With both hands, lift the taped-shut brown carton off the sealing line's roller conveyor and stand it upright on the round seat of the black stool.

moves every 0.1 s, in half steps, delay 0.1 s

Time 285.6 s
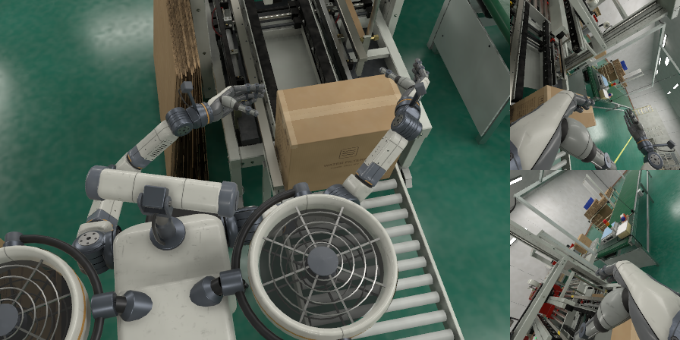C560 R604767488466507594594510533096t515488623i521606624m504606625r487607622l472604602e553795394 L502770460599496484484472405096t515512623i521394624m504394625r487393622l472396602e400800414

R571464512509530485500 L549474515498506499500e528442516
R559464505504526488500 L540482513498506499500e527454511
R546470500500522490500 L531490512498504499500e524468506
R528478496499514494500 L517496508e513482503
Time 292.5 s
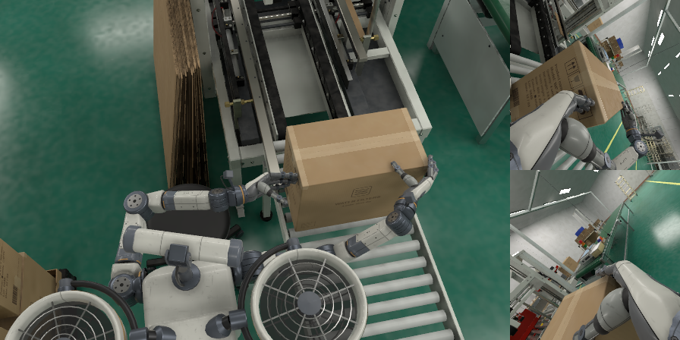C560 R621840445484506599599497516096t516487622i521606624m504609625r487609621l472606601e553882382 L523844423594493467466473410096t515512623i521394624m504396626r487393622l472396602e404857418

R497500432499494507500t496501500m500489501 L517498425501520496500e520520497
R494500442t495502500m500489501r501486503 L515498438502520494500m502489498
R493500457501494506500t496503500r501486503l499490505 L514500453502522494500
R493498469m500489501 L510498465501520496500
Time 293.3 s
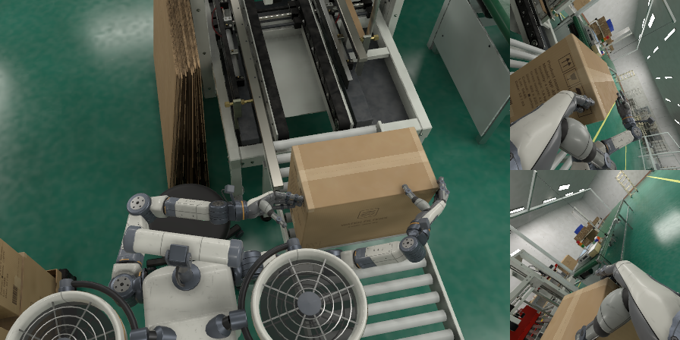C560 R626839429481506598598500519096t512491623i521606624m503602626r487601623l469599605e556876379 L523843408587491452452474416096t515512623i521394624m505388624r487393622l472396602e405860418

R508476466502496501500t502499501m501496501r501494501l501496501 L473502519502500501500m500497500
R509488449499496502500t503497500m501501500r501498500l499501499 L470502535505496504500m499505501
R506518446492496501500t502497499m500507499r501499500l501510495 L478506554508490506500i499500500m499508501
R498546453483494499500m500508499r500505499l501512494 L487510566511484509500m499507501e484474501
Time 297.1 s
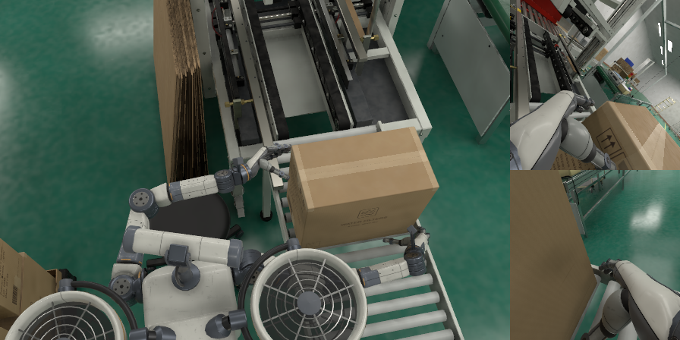C560 R625910420464570561592517535096t516473614i521618617m504619618r488619614l472616593e556879366 L522852457598518491492495400096t515512623i521395624m504394625r487393622l472396602e410851418

R496498535511502506500t500513506i500492503m500495501 L515500497
R492500529506500505500t500501501i501500500m499500500 L512500494
R487500523505498504500i500502499m500501500 L509500492
R482498514504496505500i500504499 L505500491
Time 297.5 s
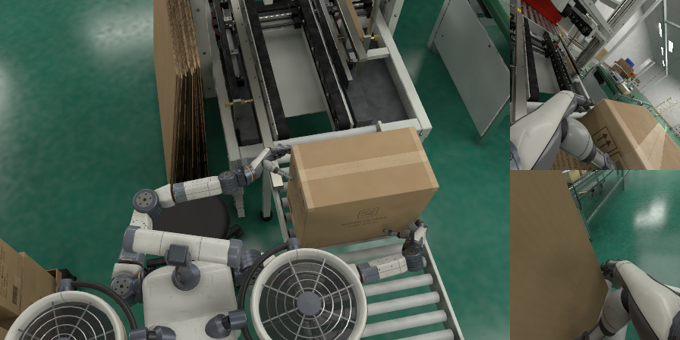C560 R624909427461564566592519535096t515479618i521616618m504617618r488619614l472616594e556880369 L526852456598519492492495400096t515512623i521395624m504394625r487393622l472396602e412852418

R475498503501496506500 L497500490
R470498497501494506500 L490500490e486498502
R463498492i501493504r500498501 L483500487i500502501e480496503
R463500489502494504500i501490506m500494502r500496502 L478500486
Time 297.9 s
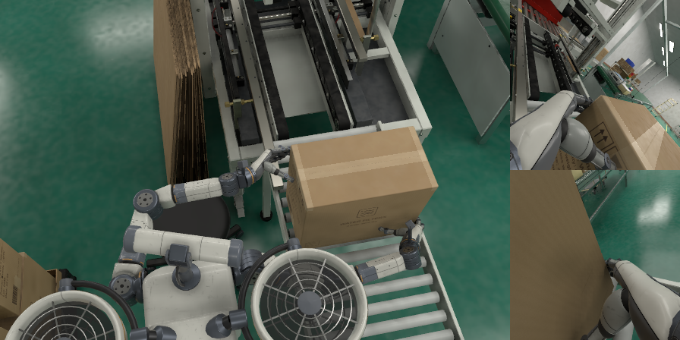C560 R620909427458562567590521537096t515476616i520626612m504624616r487622613l472616594e554884366 L524853455598519492493495400096t515512623i521391623m504393625r487393622l472396602e410852418

R465500490i501487507m501492503r500495502 L477500484i500504502
R471500495i501486507m501491503r500494503 L483500487i500505502
R477500497i501485507m501490503 L489500491m500502500
Ri501486507m501490503r501494503 Li500506502
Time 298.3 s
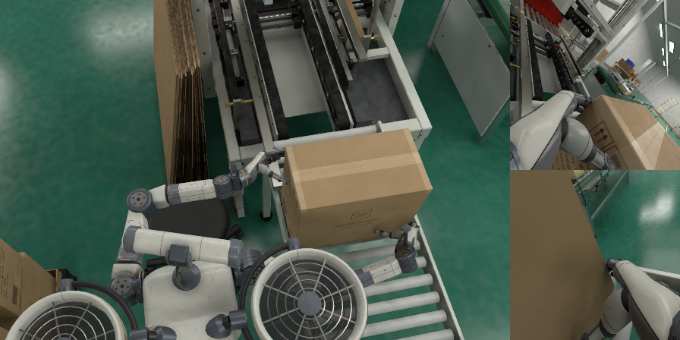C560 R616909425457561567590522538096t515475616i520622614m504623616r487621613l472616594e552888363 L520853453598519493493495400096t515512623i522391623m504393625r487393622l472396602e406852418

Ri501486507m501489504r501493503 Li499506502
Ri501485507m501489504 Li499506502
Ri501484507m501488504r501493503 Li499506502
R486500502500494503500i501484508m501487504r501493503 Lm500502500
R491500505502492504500i501484508r501492503 L504498495
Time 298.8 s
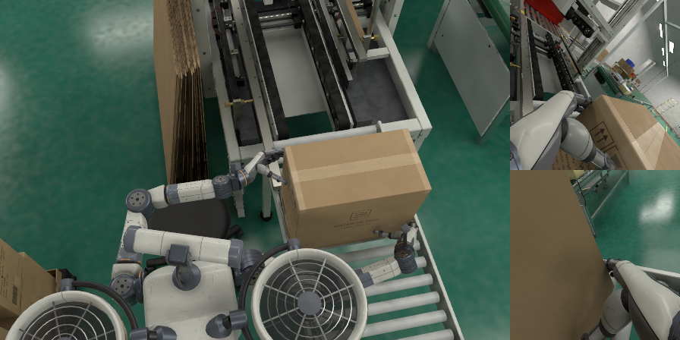C560 R616909425457561567590522538096t515476616i521621615m504622617r487621613l472616594e552887363 L520853453598519492493495400096t515512623i522393624m504393625r487393622l472396602e406852418

R495500509504492505500i501483508m501487504r501492504 L510498497i499507502
R499500512505490506500m501487504 L518500496m500502501
R496500512505490506500 L524500496
R487498510 L529498492
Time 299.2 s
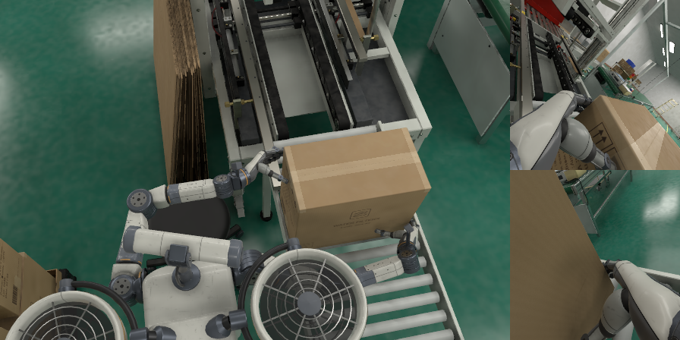C560 R618908426453558567588523541096t515476616i521615619m504616619r488616616l472616594e555882366 L522853454598519493494495400096t515512623i521394624m504394625r487393622l472396602e408852418

R481498505500492503500i500489504m501492502r500498501 L534496488
R482498504501492506500i501489504m501492502 L539492485502504501500t502497501
R484498505501492508500i501489504r501497501 L543488483501502506500t505494503m500499500
R487498507501492508500m502491502r501497501 L543482483499500507500t508490504
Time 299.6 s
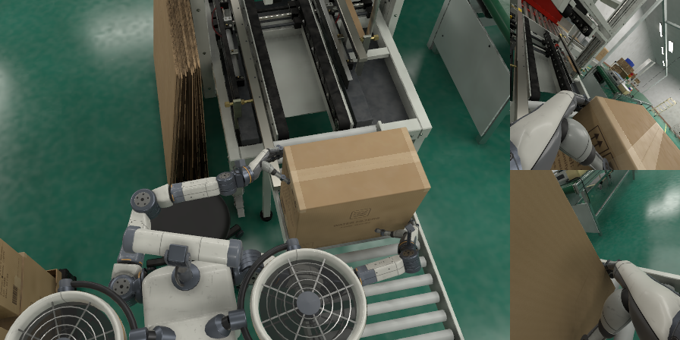C560 R617908426452557567588525541096t515476616i520617618m503618618r487618615l472616594e555882366 L525851455598519490491495401096t508521619i520398625m504395626r487393622l472396602e412849418

R487498507501492508500i502489504 L542480485t513485507i501499500e544468489
R489498507501492508500m503490503 L539482485499496504500t518482509i501498499e540474488
R489498507501492508500 L537484485t521479511i501497499e539486489
Ri503489504r501495502 L531490486497492500500t524476511i500497499e532496492
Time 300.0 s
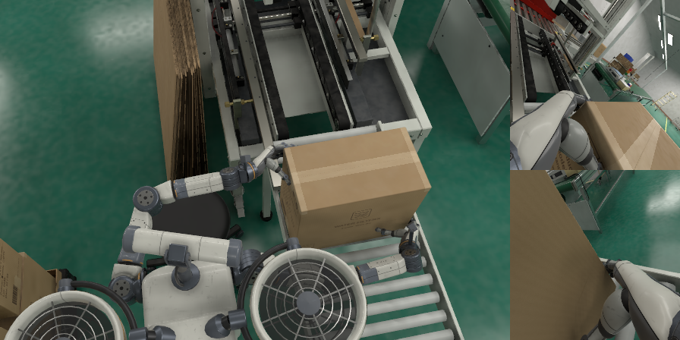C560 R618907427450556566587528541096t515476616i520618617m503619617r487620614l472616594e556879368 L528848455596524488489495401096t497523615i521397625m504394626r487393622l472396602e415842416

Lt527474512
Ri502488505 Lt530473511i500499500
Rm503487504r501493503 Lt532471510
Ri502487505 L526498492t533470508
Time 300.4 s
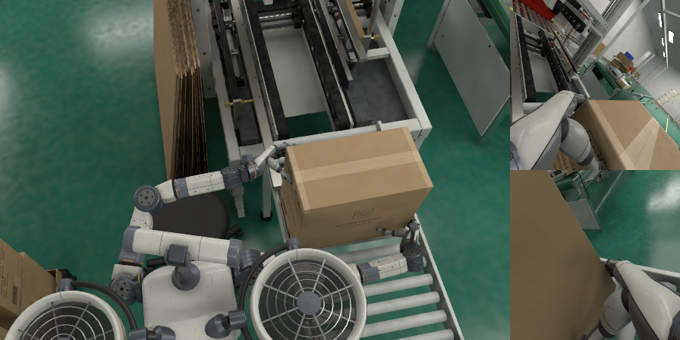C560 R618907427450555566586529542096t516475616i521619616m504621617r488621613l472616594e556879368 L528847454596524487488495401096t503519618i521393624m504394626r487393622l472396602e415841416

Rr501492503 Lt533470507
Ri502486506m502486504 Lt532470506i499503501
R485498503m502485504 Lt528470505
Ri501485506r500491504 Lt525470504i499504501
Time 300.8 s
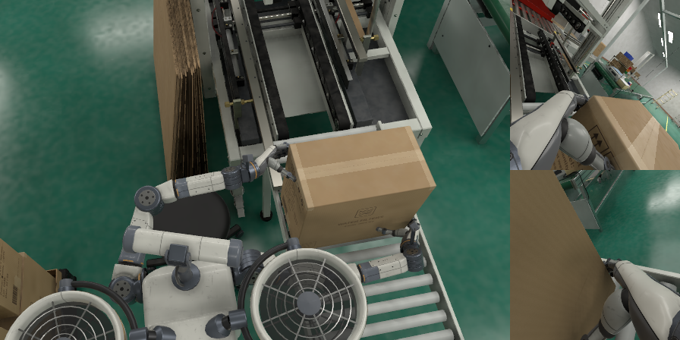C560 R618907427449555566586529542096t516475616i522620616m504621617r488621613l472616594e556878368 L528848454596524488489495401096t516516622i522392623m504393626r487393622l472396602e415841416

Rm502484504 Lt522470504m500501500
Ri501484507m502484505 Lt521470504i499504502
Ri501484507m502483505r500490504 Lt520470504i498505502
Lt519470504
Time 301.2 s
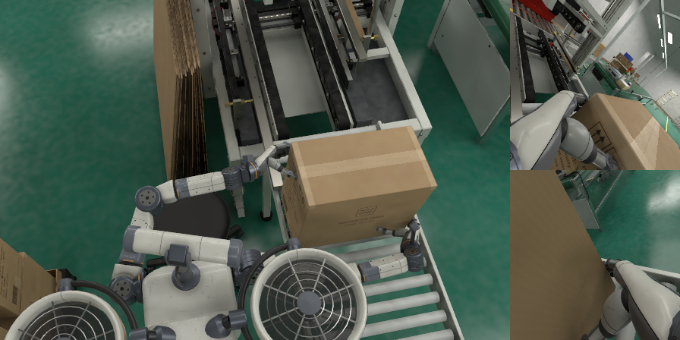C560 R618907427449555566586529542096t516475616i521620616m504621617r488620613l472616594e556878368 L528847454596523488489495401096t519514623i521391623m504392625r487393622l472396602e415842416

R483498502i501483507 L523496490t518470504i499507502m499503500
R483498502502492504500m502482505r500490504 L524492488t517470504i499509503
R483496499501492506500i501483507 L526484490
R481496495501494506500i501482507r500490505 L529478489497494500500t517470504i499507502
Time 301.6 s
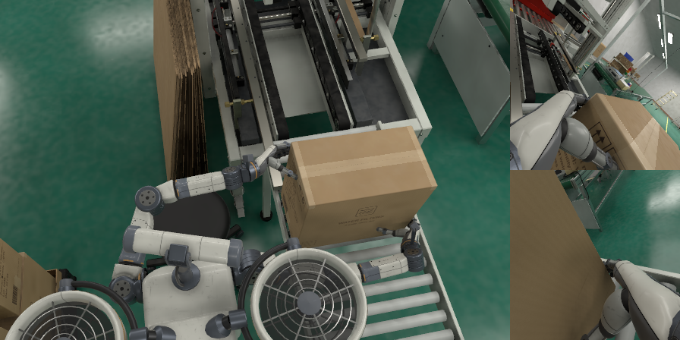C560 R618907427449555566586530542096t515475616i521619616m504620617r488620614l472616594e557877369 L529847455596524488489495401096t518514623i520392623m504393625r487393622l472396602e416841416

R476494489501498506500m502481505 L527476491498496499500t517470504i500508502m500503500
R469494481501500506500r500489505 L525478491498498499500t517470504
R466494476502502507500i501481507 L519484492498498499500t516470504i501510503
R465496473504502505500m502481505e475546473 L520486490498500499500i501513504m501504501
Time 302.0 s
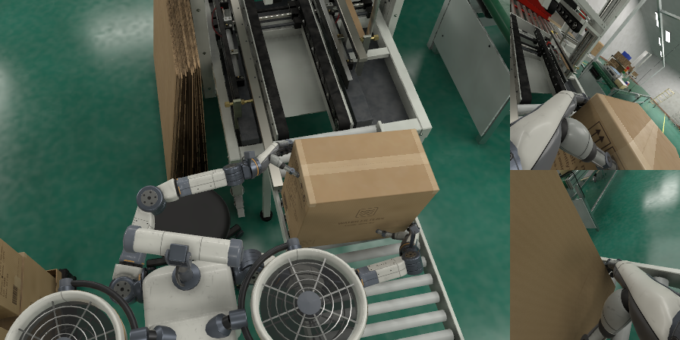C560 R617907423451555568587531538096t515476616i521619616m504620617r487620614l472616594e555881365 L530844455596523485486495401096t517512623i520392623m503392625r487393621l472396602e417839415

R465496473502502504500m502480505 L519488489498500499500t515471504i500515505m501505501
R467496474502502504500 L519488489497500500500i500516504
R469494478502500504500 L519490489497500500500t514471504
R471494485503498502500i501482507m502481504r501490503
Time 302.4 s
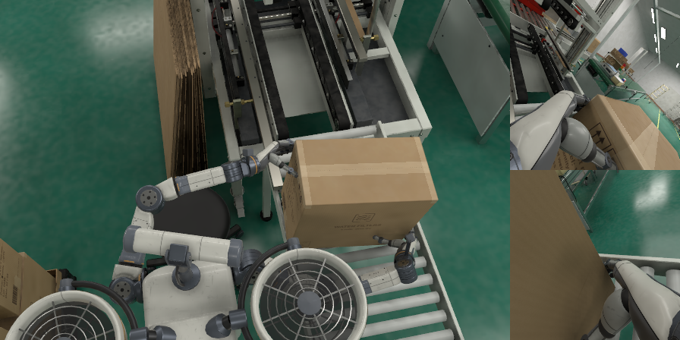C560 R614907416456555571590532531096t515476616i521618617m504619618r487619615l472616594e550889359 L530843454595523480481495402096t517513623i521395624m504394625r487393622l472396602e417837415

R474496495503496502500 L519490492498496499500t514469505
Li500514504
R481494505 Li501514504
Lt515468505i501513503
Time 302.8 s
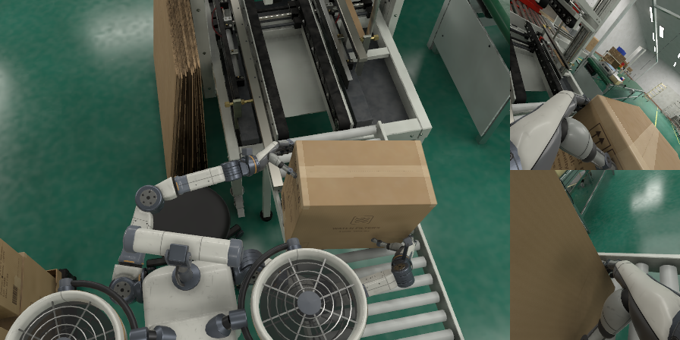C560 R613907414458555572590532529096t515476616i521617617m504618618r488618615l472616594e548892356 L529843454595522479480495402096t516514622i520395624m504395625r487393622l472396602e416837415

Li501514503m500501501
hold
Ri501483506r500492503
R478494508 L517494491t514467505i501513503m500501500
R475496509 L512496491i501514503
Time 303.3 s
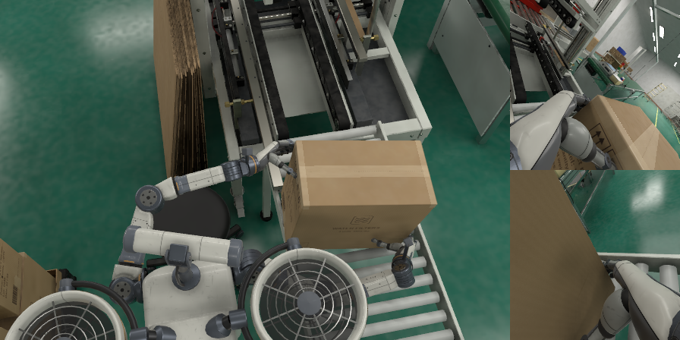C560 R613907414458554572590532529096t515476616i521617617m504618618r487618615l472616594e548892356 L529844454595522479480495402096t516514622i521396624m504395626r487393622l472396602e416837415

R469496507503492500500i502484506r501492503 L502502491500494497500m500501500
R465498506502492497500 L495506491501494493500m500501500
R461498505502492497500m503482504 L487506490501494493500
R458498505502492497500 L482508491501494493500m500501500
